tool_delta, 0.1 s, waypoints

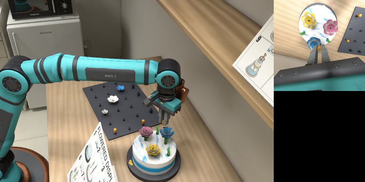R 116 774 816, 0 100 1, -74 0 68, 12. Camera 982, 1 61 79, 100 -1 0

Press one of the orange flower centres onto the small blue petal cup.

R502482504500500500496
